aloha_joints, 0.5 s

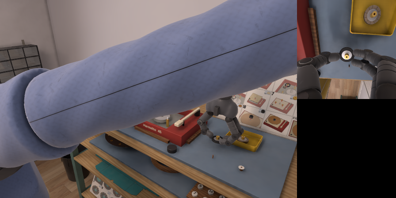R joints 128 54 -132 111 -73 16 -128, 694 -418 54, 0 1 -100, -1 -100 -1, 32, tips 0 -29 159, 15 26 160, -15 24 160. Torso joints 567. Base. Camera 29 -657 506, 69 61 -39, 65 -76 -3
[2.239, 0.949, -2.304, 1.946, -1.276, 0.284, -2.235, 0.21, 0.000, -0.029, 0.159, 0.015, 0.026, 0.160, -0.015, 0.024, 0.160, 0.567, 0.000, 0.000, 0.000]

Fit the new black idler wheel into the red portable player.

[2.284, 0.809, -2.237, 1.932, -1.296, 0.405, -2.378, 0.11, 0.000, -0.018, 0.153, 0.015, 0.016, 0.156, -0.015, 0.015, 0.156, 0.567, 0.000, 0.000, 0.000]
